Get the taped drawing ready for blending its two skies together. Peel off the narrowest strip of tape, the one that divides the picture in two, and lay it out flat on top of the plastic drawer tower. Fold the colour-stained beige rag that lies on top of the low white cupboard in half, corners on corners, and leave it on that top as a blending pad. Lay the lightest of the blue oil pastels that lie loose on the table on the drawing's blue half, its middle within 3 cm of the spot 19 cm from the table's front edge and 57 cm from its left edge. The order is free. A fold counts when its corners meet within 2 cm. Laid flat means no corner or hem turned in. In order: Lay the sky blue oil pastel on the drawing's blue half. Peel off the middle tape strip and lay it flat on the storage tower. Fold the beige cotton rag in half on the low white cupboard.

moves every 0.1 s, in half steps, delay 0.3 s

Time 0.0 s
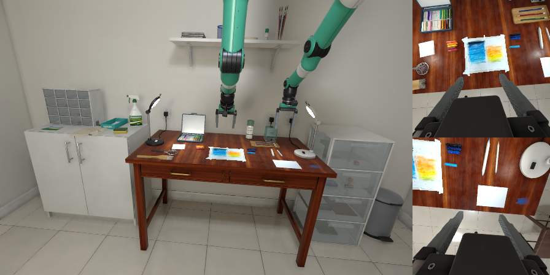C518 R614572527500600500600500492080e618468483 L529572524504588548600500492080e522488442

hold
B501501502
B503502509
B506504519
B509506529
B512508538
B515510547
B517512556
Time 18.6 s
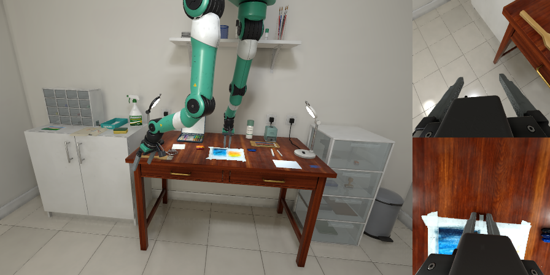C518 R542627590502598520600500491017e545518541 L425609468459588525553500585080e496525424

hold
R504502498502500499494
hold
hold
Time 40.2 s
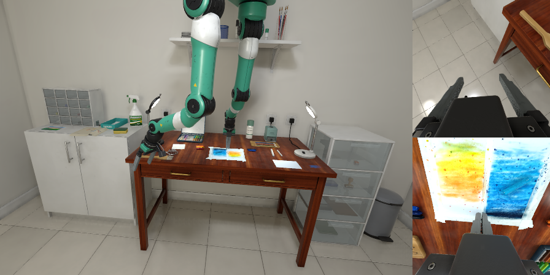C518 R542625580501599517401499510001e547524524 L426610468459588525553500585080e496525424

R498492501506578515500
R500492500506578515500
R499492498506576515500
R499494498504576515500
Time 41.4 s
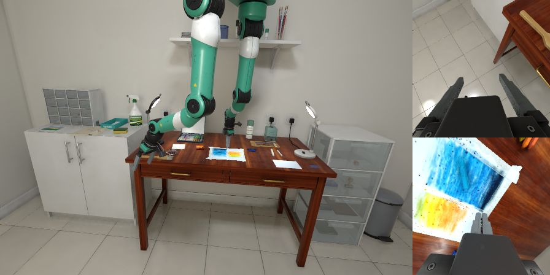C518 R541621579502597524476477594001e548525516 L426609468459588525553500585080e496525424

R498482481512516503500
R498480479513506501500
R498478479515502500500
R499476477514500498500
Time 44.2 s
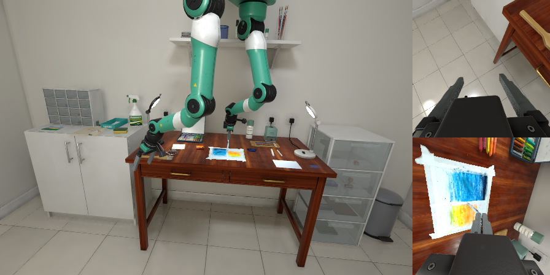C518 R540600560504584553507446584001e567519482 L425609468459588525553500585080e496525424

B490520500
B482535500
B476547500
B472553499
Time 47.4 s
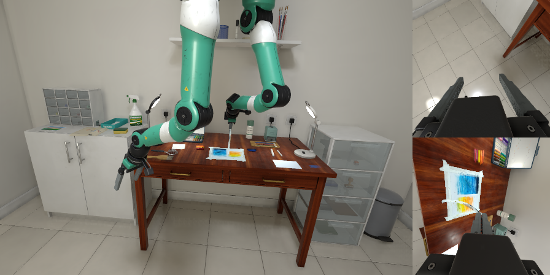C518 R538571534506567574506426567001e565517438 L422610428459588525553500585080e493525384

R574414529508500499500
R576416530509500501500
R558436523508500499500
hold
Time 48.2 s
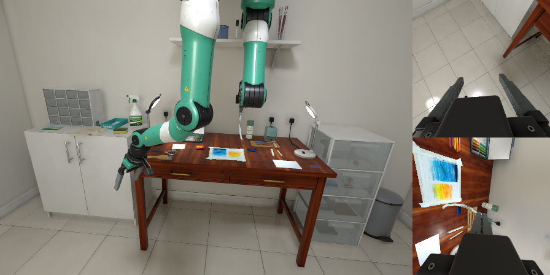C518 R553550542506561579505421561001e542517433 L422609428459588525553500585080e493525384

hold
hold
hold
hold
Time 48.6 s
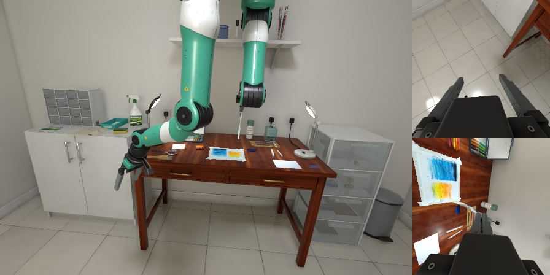C518 R553550542507561579505421561001e542517433 L422610428459588525553500585080e493525384

hold
hold
hold
hold
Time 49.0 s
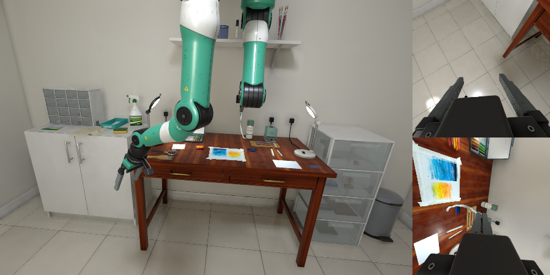C518 R553550542507561579505421561001e542517433 L422610428459588525553500585080e493525384

hold
hold
hold
hold
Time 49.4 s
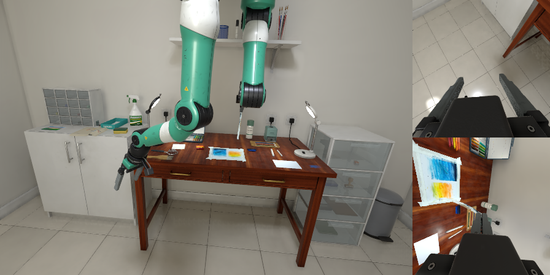C518 R553550542507561579505421561001e542517433 L422610428459588525553500585080e493525384

hold
hold
hold
hold
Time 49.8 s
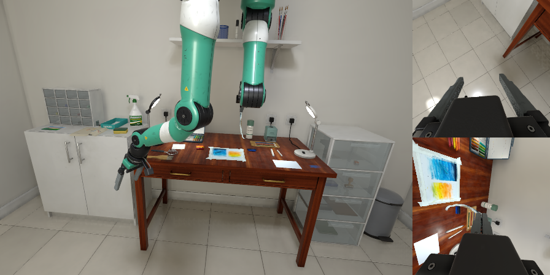C518 R553550542507561579505421561001e542517433 L422610428459588525553500585080e493525384

hold
hold
hold
hold
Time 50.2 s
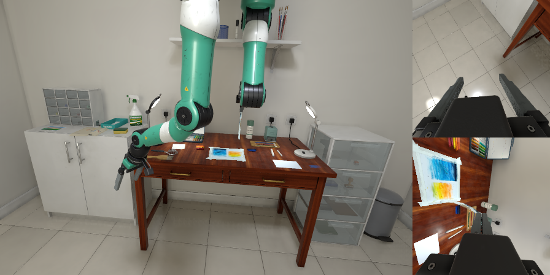C518 R553550542507561579505421561001e542517433 L422610428459588525553500585080e493525384

hold
hold
hold
hold
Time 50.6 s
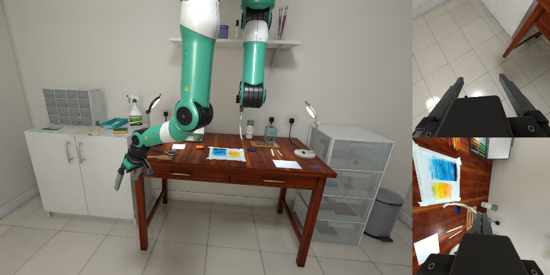C518 R553550542507561579505421561001e542517433 L422610428459588525553500585080e493525384

hold
hold
hold
hold
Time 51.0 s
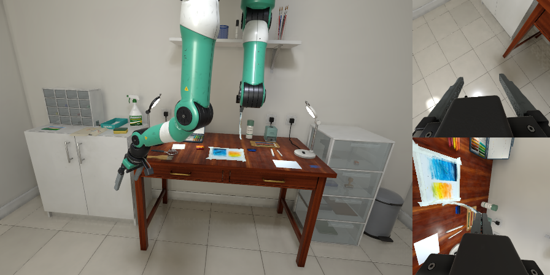C518 R553550542507561579505421561001e542517433 L422610428459588525553500585080e493525384

hold
hold
hold
hold
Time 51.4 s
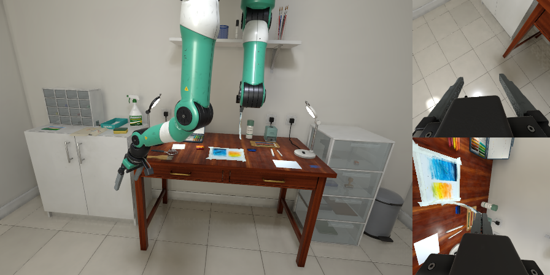C518 R553550542507561579505421561001e542517433 L422610428459588525553500585080e493525384

hold
hold
hold
hold
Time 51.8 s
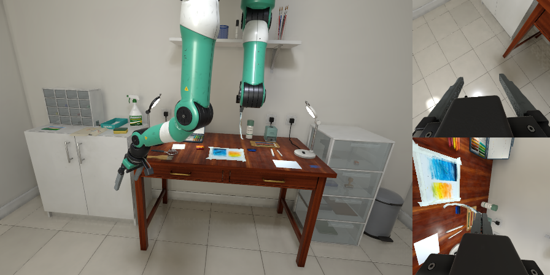C518 R553550542507561579505421561001e542517433 L422610428459588525553500585080e493525384

hold
hold
hold
hold
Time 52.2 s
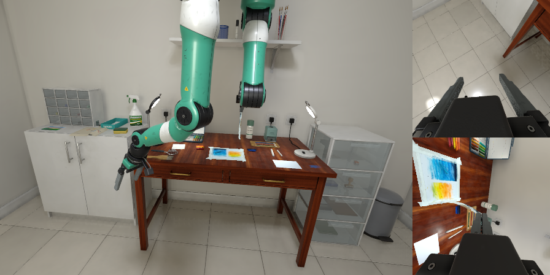C518 R553550542507561579505421561001e542517433 L422610428459588525553500585080e493525384

hold
hold
hold
hold
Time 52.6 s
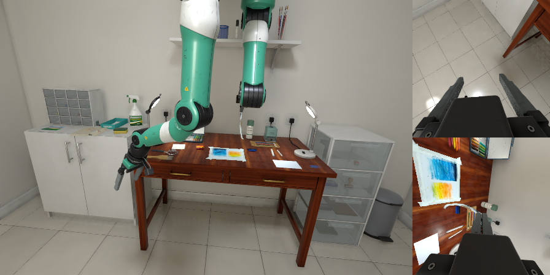C518 R553550542507561579505421561001e542517433 L422610428459588525553500585080e493525384

hold
R519480509511500500500
R540460518521500498500
R558440523532500497500
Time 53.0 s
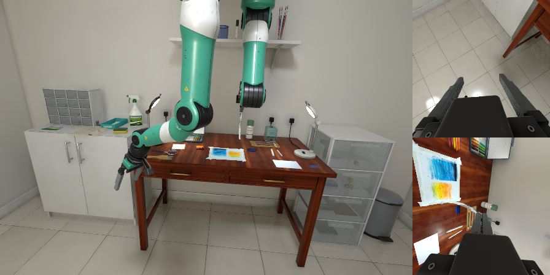C518 R553550542507561579505421561001e542517433 L422610428459588525553500585080e493525384

R565434524533500497500
R566432526535502496500
R563434525533502497500
R545452520524502496500
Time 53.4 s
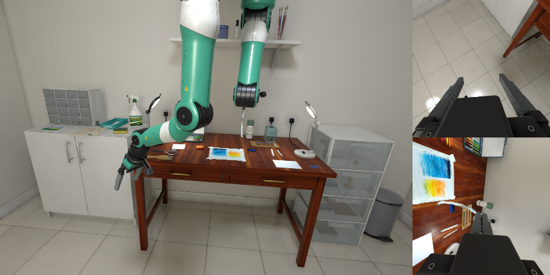C518 R559544545507552585504415552001e532517436 L422609428459588525553500585080e493525384

R525472509514500498500
hold
hold
R500500500
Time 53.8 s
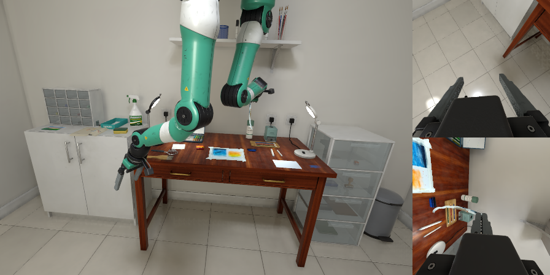C518 R569534549508536593503407536001e527519444 L422610428459588525553500585080e493525384

hold
hold
hold
hold
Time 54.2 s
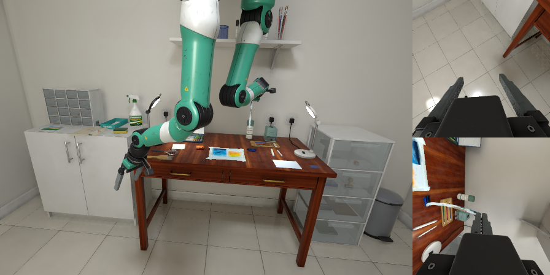C518 R569534549508536593503407536001e526519444 L422610428459588525553500585080e493525384

B497499500
B491496500
B482493500
B472489500
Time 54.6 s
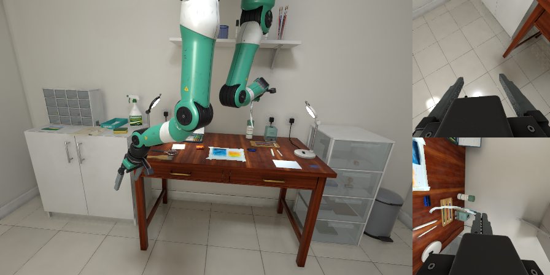C518 R569534549508536593503407536001e526519444 L422609428459588525553500585080e493525384

B463486500
B455483500
B448481500
B442479500
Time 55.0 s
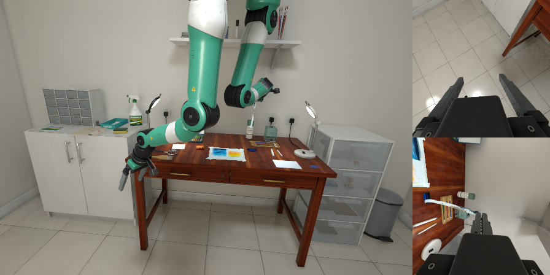C518 R577534547508536593503407536001e537519442 L430609426459588525553500585080e503525382

B437477500
B433476500
B430475500
B429474500
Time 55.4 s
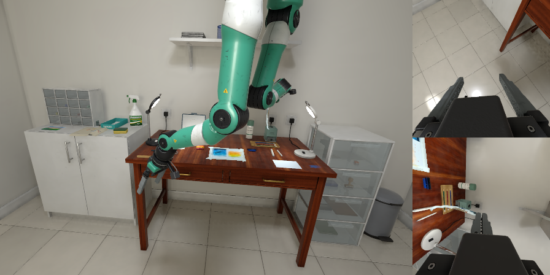C518 R599534543508536593503407536001e560519437 L453609422459588525553500585080e527525377

B429473500
B430474500
B431475500
B435476500
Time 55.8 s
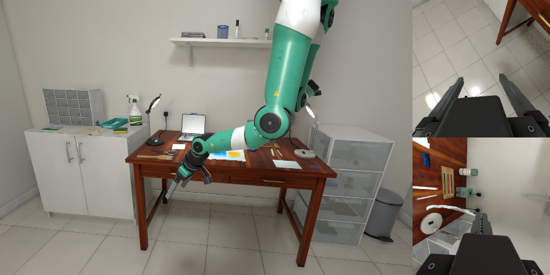C518 R628534536508536593503407536001e589519431 L482610415459588525553500585080e556525371

B440477500
B446480500
B452483500
B459485500
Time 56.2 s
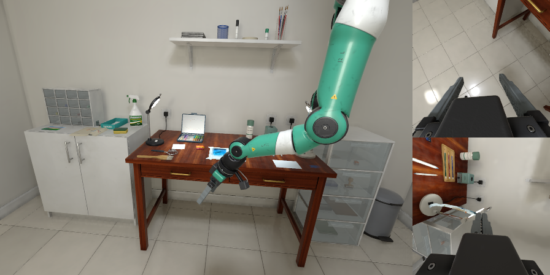C518 R657534531508536593503407536001e617519426 L510610410459588525553500585080e583525366

B467488500
B476491500
B486495500
B494497500
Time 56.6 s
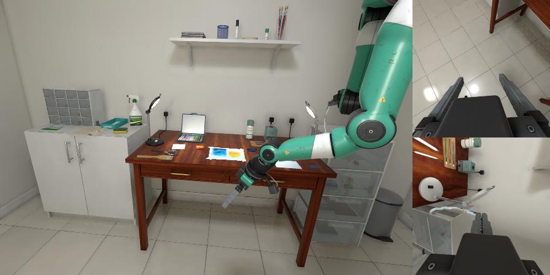C518 R676534527508536593503407536001e635519422 L530610406459588525553500585080e601525362

B497493500
B494484500
B488473500
B483463500
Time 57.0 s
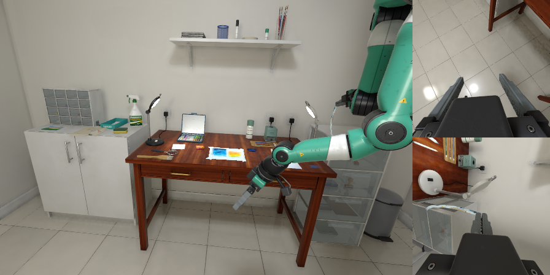C518 R681534526508536593503407536001e639519422 L535609405459588525553500585080e606525361

B479453500
B475446500
B473440500
B471436500
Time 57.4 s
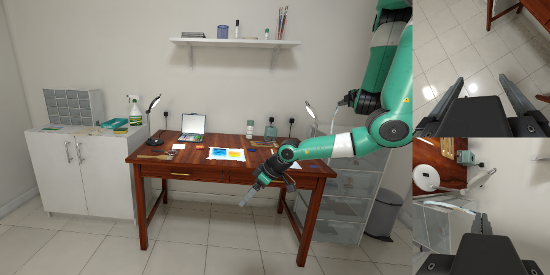C518 R691534533508536593503407536001e651519430 L545609412459588525553500585080e618525370

B471433500
B470433500
B471434501
B472438501
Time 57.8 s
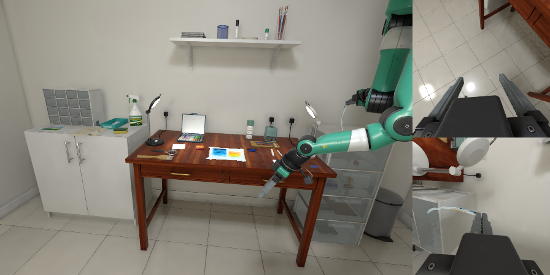C518 R713534548508536593503407536001e674519445 L567609427459588525553500585080e640525385

B475443500
B478450500
B481457500
B485466500
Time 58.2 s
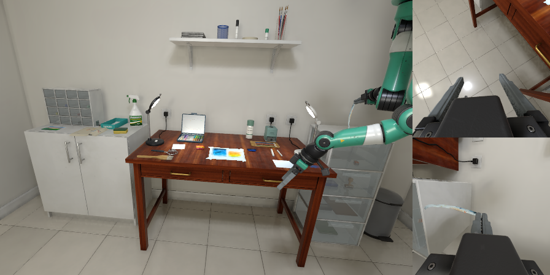C518 R736534564508536593503407535001e696519461 L590610443459588525553500585080e663525400

B490477500
B495488500
hold
hold
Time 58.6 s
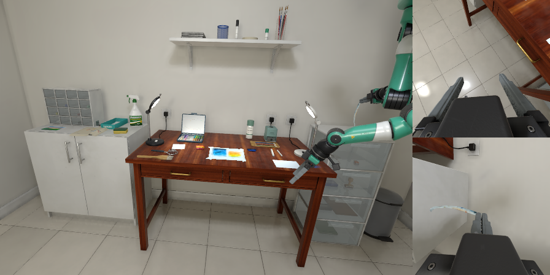C518 R752533575508536593503407536001e709519470 L606610453459588525553500585080e676525409

hold
hold
hold
hold
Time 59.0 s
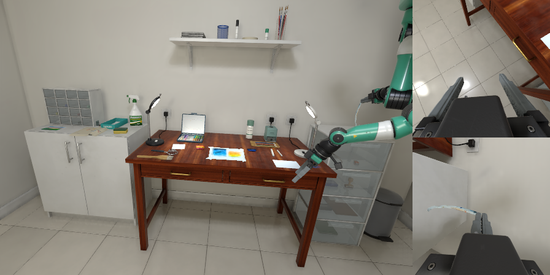C518 R752534575508536593503407536001e710519470 L606609454459588525553500585080e677525410

hold
hold
hold
hold
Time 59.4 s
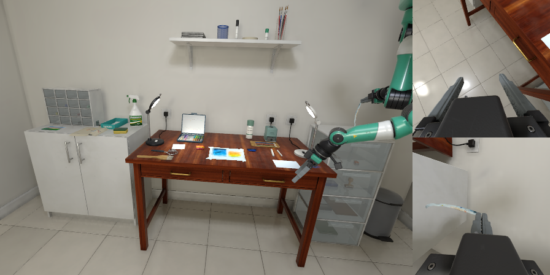C518 R753534575508536593503407536001e710519470 L606610454459588525553500585080e677525410

hold
hold
hold
hold
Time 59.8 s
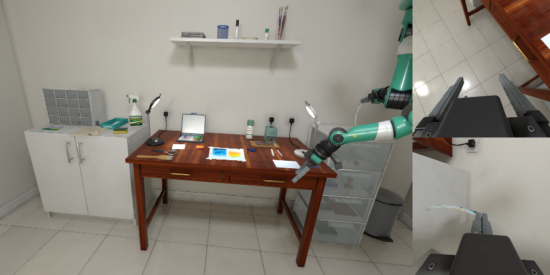C518 R753534575508536593503407536001e710519470 L606610454459588525553500585080e677525410

hold
hold
hold
hold
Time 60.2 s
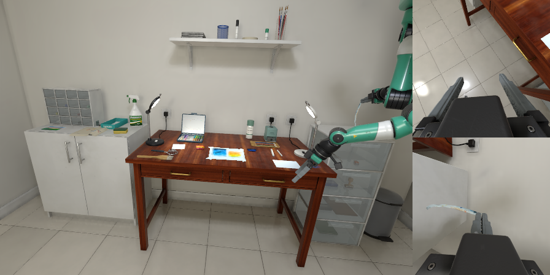C518 R753534575508536593503407536001e710519470 L606610454459588525553500585080e677525410

hold
hold
hold
hold
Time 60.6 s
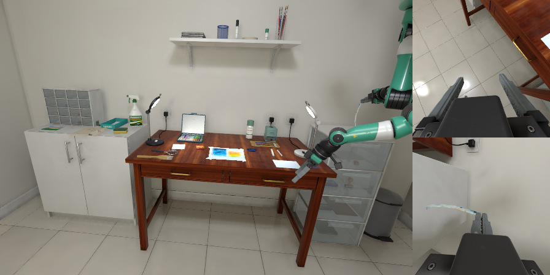C518 R753534575508536593503407536001e710519470 L606610454459588525553500585080e677525410

hold
hold
hold
R500510500e500510500 L500510500e500510500
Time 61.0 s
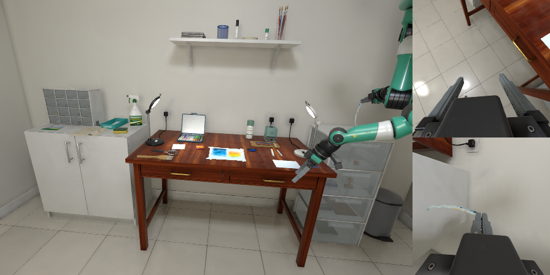C518 R753534575508536593503407536001e710519470 L606610454459588525553500585080e677525410

R500524500e500524500 L500524500e500524500
R500542500e500540500 L500542500e500542500
R500550500e500552500 L500550500e500552500
R500546500e500548500 L500546500e502548499
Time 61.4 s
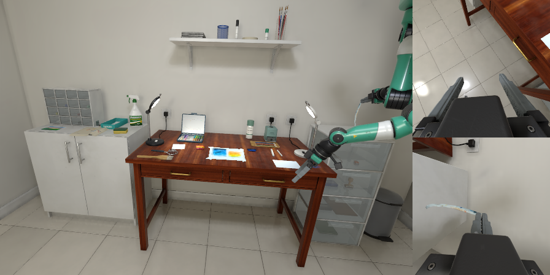C518 R753534575508536593503407536001e710520470 L606610454459588525553500585080e677527410

hold
R500512500
hold
L500502500
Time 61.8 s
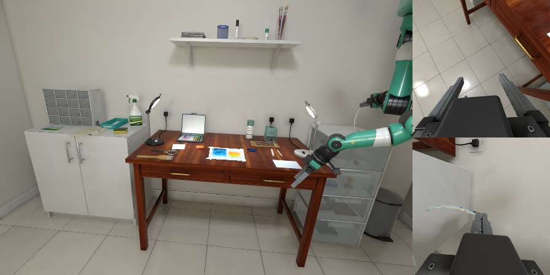C518 R753542575508536593503407536001e710527470 L606618454459588525553500585080e677534410

hold
hold
hold
hold
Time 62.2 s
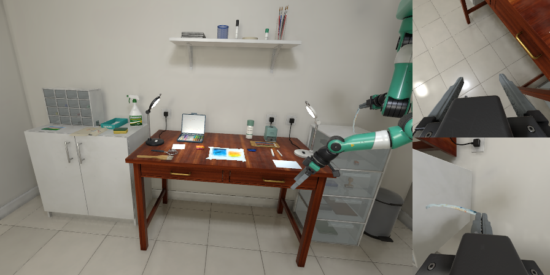C518 R753543575508536593503407536001e710528470 L606618454459588525553500585080e677534410

R501520506490508502500
R499538513482516503500
R500550526479518502500 L500500500
R504552535483516501500
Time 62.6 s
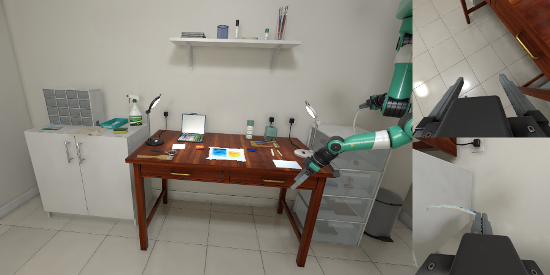C518 R753543575508536593503407536001e711528470 L606619454459588525553500585080e677534410

R508550544487508501500
R510554553487504501500
R511556556488502503500
R510556559488500503500
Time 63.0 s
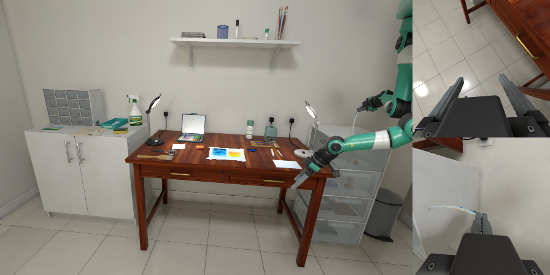C518 R753551579515546588508411545001e720530470 L606619454459588525553500585080e677534410

R510556559488500503500
R513556560486500502500
R512556562486500502500
R512558562484500503500
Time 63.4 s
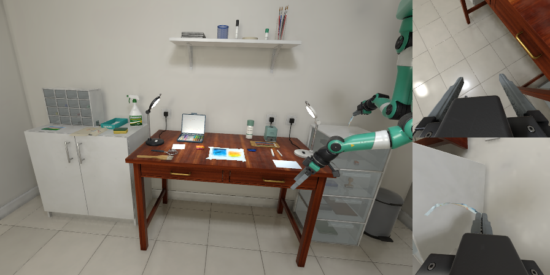C518 R754560588515551585510414550001e725533480 L606618454459588525553500585080e677534410

R512558562484500503500
R511558561482500503500
R513556560482500503500
R513554560482500503500
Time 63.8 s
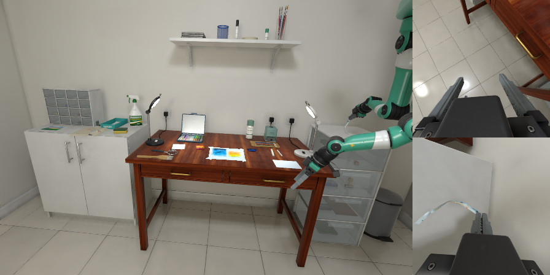C518 R756569598515558580510418557001e730534492 L606618454459588525553500585080e677534410

R511550556482500503500
R510548554482500503500
R509544551480500504500
R510540548480500504500
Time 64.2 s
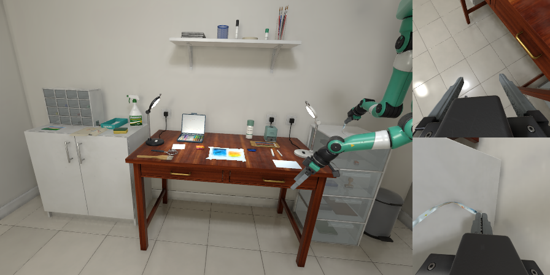C518 R758578608514566574512425565001e734533506 L606618454459588525553500585080e677534410

R507534543482500503500
R508530538482500503500
R506526530484500503500
R505518526486500502500
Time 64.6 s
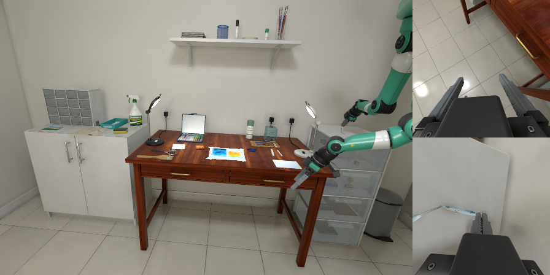C518 R760585617512573567513432572001e737530519 L606618454459588525553500585080e677534410

R503510518490500502500
hold
hold
hold
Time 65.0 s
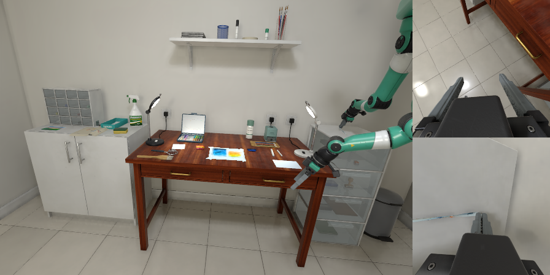C518 R761590622511579560514439578001e739526528 L606618454459588525553500585080e677534410

hold
R502510506494502501500
R501516508487502501500
R502520510486502502500
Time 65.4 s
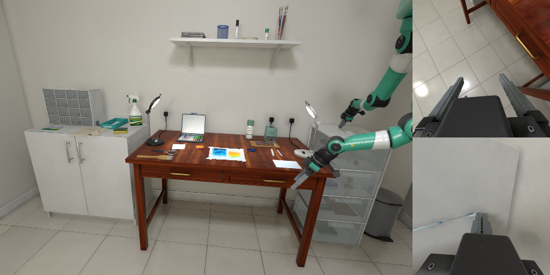C518 R761590623510580559515440579001e739525529 L606618454459588525553500585080e677534410

R501516506487500501500
R502512504
R502508504
hold
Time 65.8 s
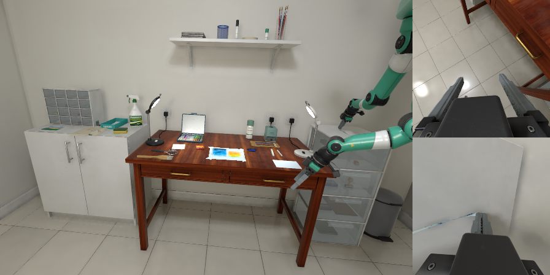C518 R761593623510584553516446583001e741522535 L606618453459588525553500585080e677534410

hold
hold
R501504506502500499510
R501504508503500501513
